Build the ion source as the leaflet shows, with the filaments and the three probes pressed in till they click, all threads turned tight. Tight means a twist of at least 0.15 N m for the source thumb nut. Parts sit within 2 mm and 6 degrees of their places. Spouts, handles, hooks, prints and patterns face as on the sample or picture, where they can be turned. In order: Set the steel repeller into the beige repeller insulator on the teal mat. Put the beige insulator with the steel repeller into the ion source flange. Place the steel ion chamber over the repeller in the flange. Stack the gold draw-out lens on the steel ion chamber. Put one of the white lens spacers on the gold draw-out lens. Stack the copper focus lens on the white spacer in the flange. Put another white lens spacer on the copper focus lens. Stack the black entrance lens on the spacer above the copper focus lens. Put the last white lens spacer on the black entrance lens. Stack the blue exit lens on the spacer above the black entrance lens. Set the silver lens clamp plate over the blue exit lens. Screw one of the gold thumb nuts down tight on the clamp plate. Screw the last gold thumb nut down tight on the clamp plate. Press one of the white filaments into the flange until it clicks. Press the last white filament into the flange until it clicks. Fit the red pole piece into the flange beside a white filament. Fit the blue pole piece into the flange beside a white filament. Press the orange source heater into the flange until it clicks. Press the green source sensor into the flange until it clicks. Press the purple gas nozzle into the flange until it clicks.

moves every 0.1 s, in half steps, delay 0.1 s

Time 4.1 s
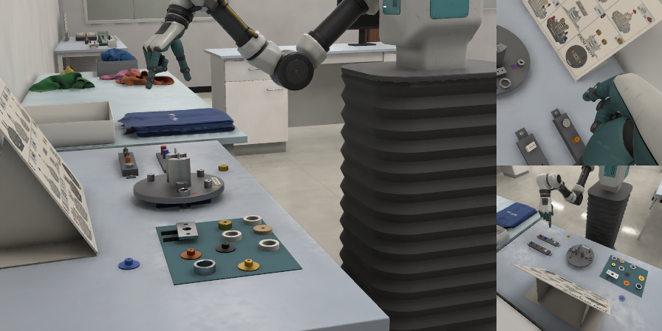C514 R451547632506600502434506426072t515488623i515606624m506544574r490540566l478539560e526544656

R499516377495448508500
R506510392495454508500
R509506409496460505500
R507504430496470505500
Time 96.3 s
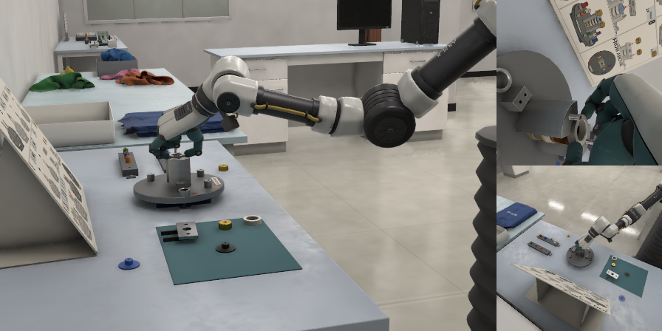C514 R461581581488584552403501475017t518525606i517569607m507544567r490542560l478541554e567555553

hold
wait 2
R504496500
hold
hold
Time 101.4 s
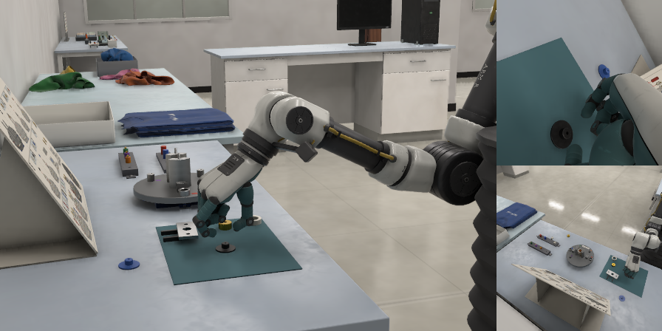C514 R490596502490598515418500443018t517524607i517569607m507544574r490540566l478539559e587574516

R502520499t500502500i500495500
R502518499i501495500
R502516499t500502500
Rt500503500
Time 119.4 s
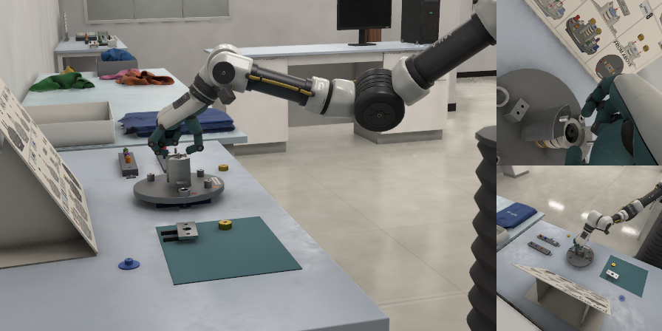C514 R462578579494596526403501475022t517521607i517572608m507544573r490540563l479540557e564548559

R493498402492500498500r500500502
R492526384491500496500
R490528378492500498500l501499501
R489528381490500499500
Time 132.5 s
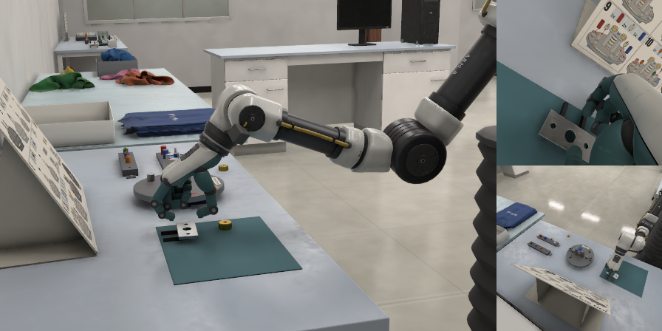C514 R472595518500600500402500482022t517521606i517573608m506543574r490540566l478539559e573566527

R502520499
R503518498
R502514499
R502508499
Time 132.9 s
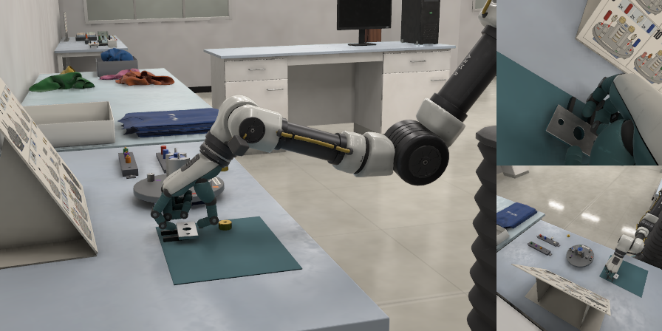C514 R472599518500600500401500483022t517521606i517573608m506543574r490540566l478539559e574567526

hold
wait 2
Rt500505501i500495500
hold
Ri501495500
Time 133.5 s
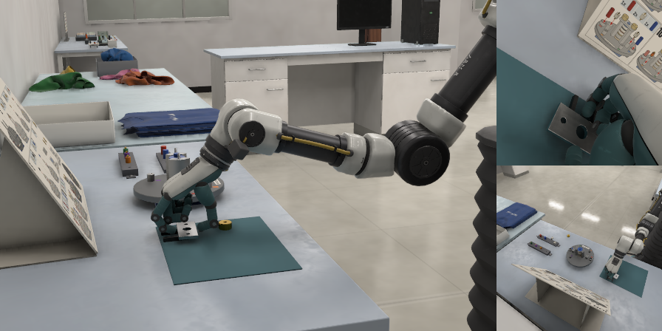C514 R472601518500600500401500483022t517521606i517573608m506543574r490540566l478539559e574567526

Rt500500499i500498499
Rt500506497i501493497m500500498r500500498l501500498
Rt501511495i502488494m500500497r500500497
Rt501513495i502487494m500500497r500500497l501500497
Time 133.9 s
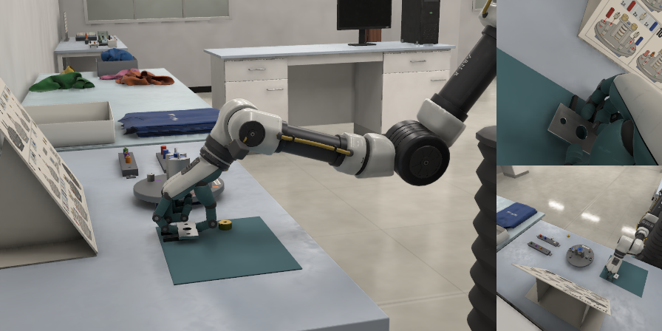C514 R472601518500600500401500483017t517524606i517569608m506543573r490540565l479539559e574567526

Rt502515495i503486494m500500497r500500497
Rm500500497r500500497l500500498
Rm500500497r500500497l500500498
R502494499m500500497r500500497l500501498
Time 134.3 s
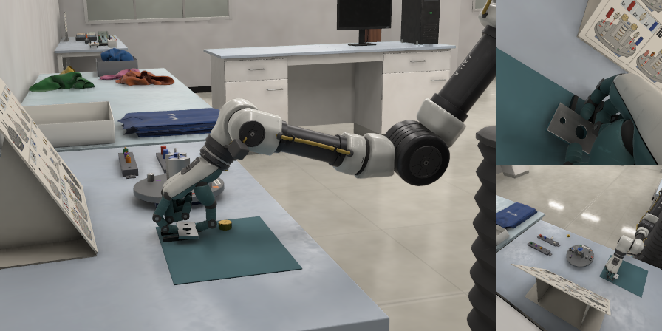C514 R472601518500600500401500483017t517524607i518568608m506544569r490540561l479539556e574567526

R502492499
R502484499m500500497r500501497l500501498
R502476499
R503458501
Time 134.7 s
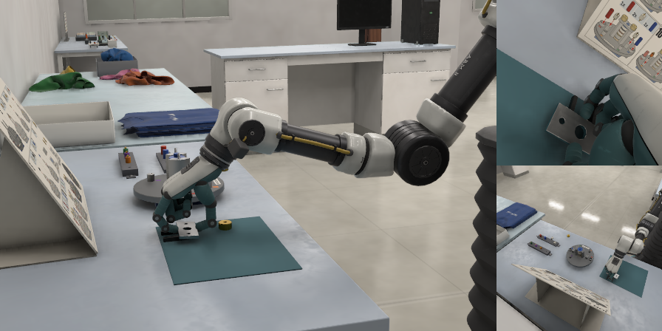C514 R472600518500600500401500483017t517524607i518568608m506544566r490540558l479541553e574567526

R503434501m500501498r499501499l500501498
R499418517500498500500
R494420548500496500500
R487434580500494500500i501486494r500502499
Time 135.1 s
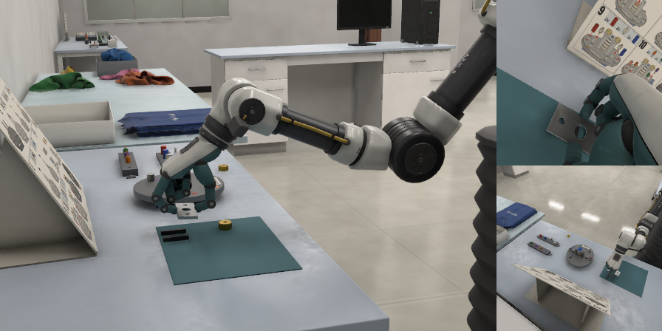C514 R472590519500600500401500483017t518524607i518568608m506544563r490541556l478542551e571565527

R485450600
R483460608500496500500
R484462610500496500500
R483462608500496500500
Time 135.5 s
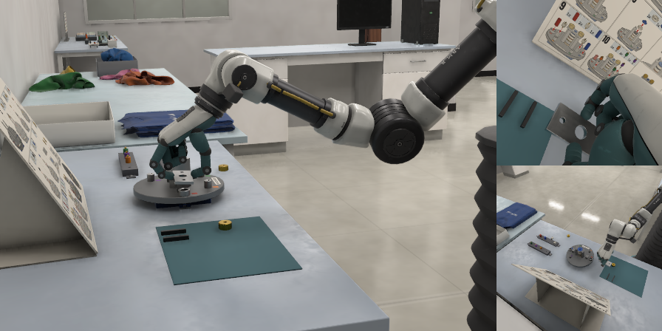C514 R469580537500600500402500480017t518524607i517568608m506545563r490543556l478542551e567559543

R483462608500496500500
R483462608501496502500
R484464610501496502500
R483472605
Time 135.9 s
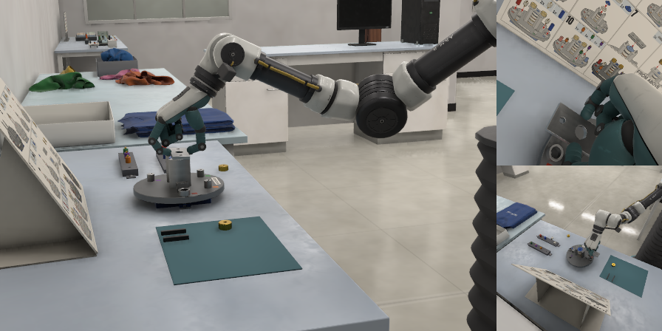C514 R465573558500600500403500477017t518524607i517568608m506545563r490543556l478542551e564550557

R486486597500496500500
R490508573
R497530541
R501534513
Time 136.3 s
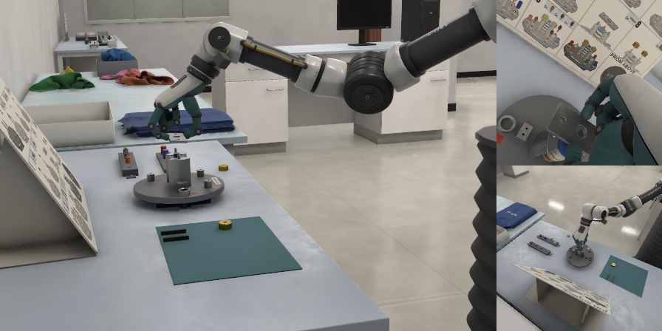C514 R462571577501600500403501474017t518524607i517568608m506545563r490543556l478542551e560540564

hold
R503502498
hold
hold
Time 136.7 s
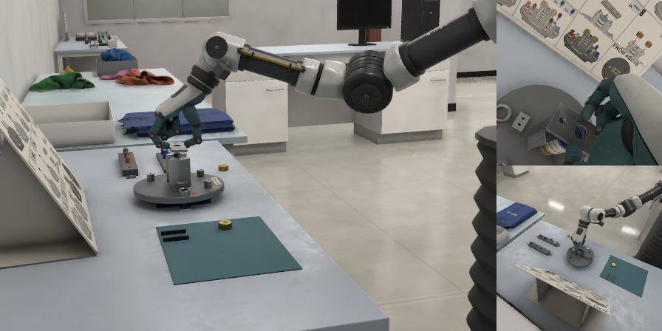C514 R462576579500600500403500474017t518524607i517568608m506545563r490543556l478542551e560540564

R502498499499498498500
R501500497496494498500
R502500496496494498500
R502500496
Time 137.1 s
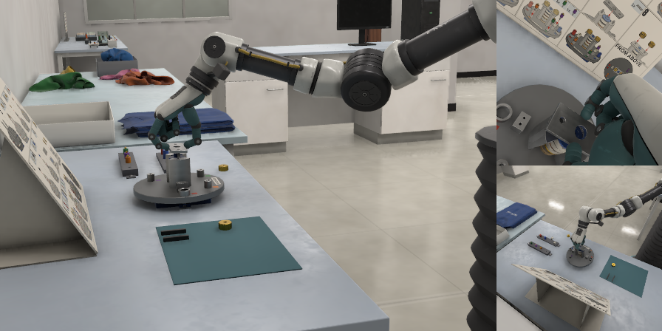C514 R461577579501600499404501473017t518524607i517568608m506545563r490543556l478542551e559539563

R503502498
R503502498
hold
hold
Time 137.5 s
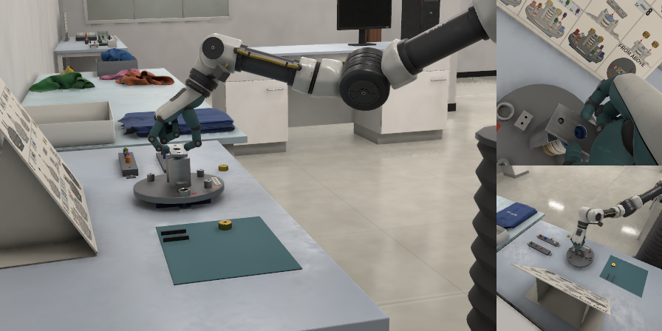C514 R461578579502600498404501472017t518524607i517568608m506545563r490543556l478542551e558538563

R503496498
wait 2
R502494499
R501494497
Rt500515493
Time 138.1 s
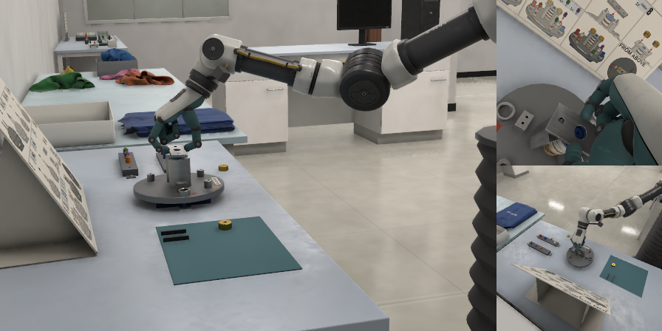C514 R461578579502600498404501472017t518524607i517568608m506545563r490543556l478542551e558539563

R503494493
R504494495
R507494496
R506496499
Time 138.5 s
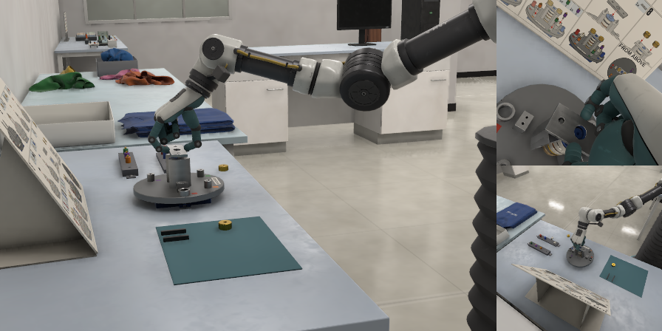C514 R461578579502600498404501472017t518524607i517568608m506545563r490543556l478542551e558539562

R505496501499500498500
hold
R503494501
R502494499
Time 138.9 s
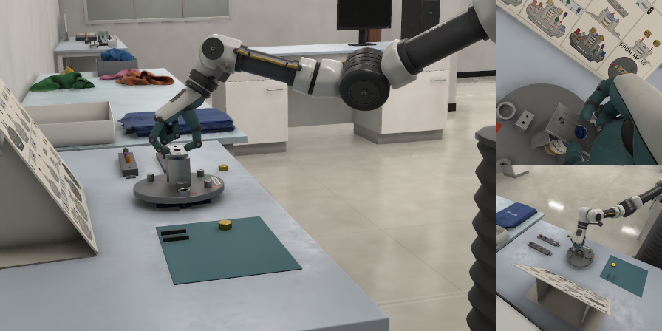C514 R462578579502600498404502472017t518524607i517568608m506545563r490543556l478542551e558538563

R499494498
R501494497
R502494496
hold
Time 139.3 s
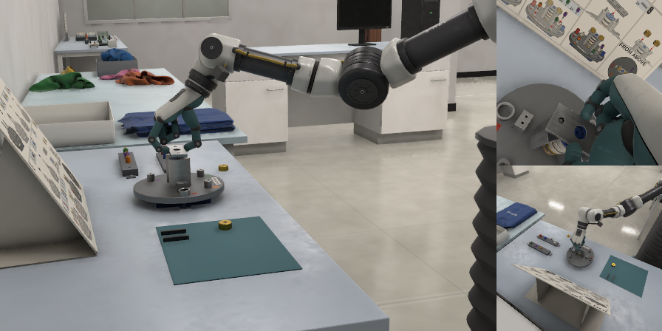C514 R461578579503600498404502472017t518524607i517568608m506545563r490543556l478542551e558538562

R505496497
hold
hold
hold
R502494499
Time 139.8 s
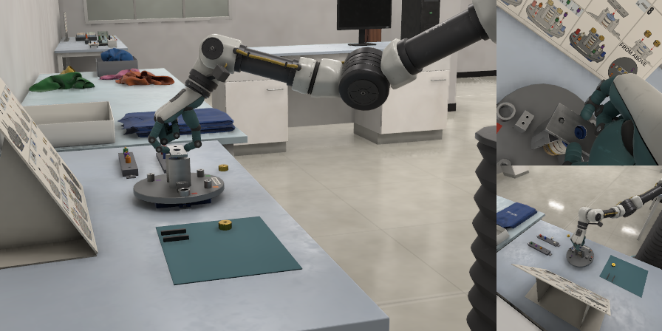C514 R462578579503600498404502472017t518524607i517568608m506545563r490543556l478542551e558538562

R499494498
hold
R500494496t499515494
R501494495
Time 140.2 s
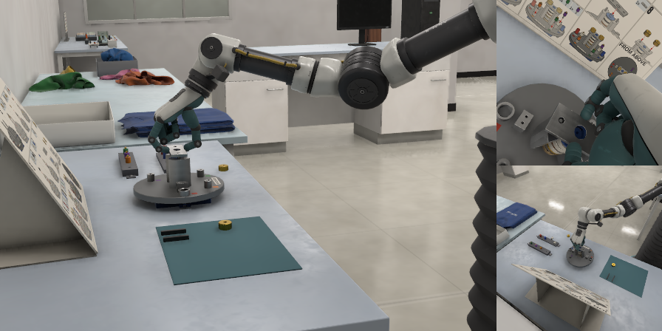C514 R461578579503600498404502472017t518524607i517568608m506545563r490543556l478542551e557538562

R503494493
R505494492
R507494496
hold
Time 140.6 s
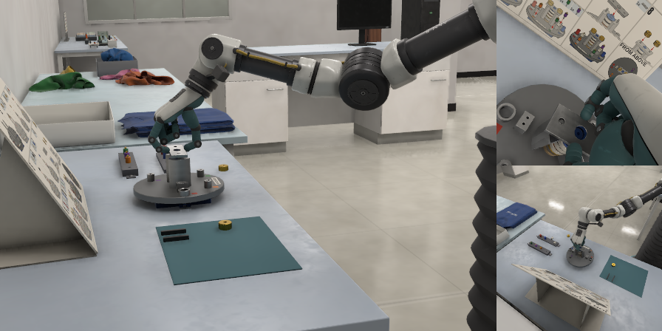C514 R461578579503600498404502472017t517524607i517568608m506545563r490543556l478542551e558538562

R507496500
hold
R507496503
R505494504
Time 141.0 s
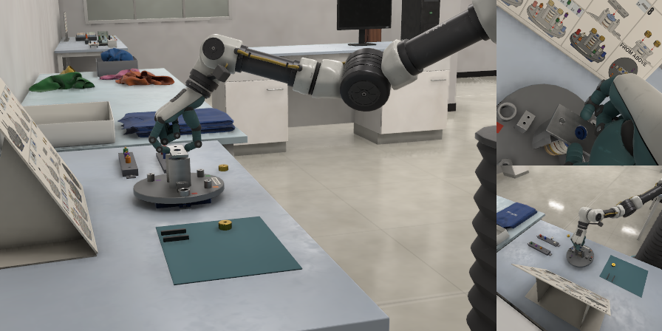C514 R462578579503600498404502472017t517524607i517568608m506545563r490543556l478542551e558539563

R502494503
R499494503
hold
R498494501
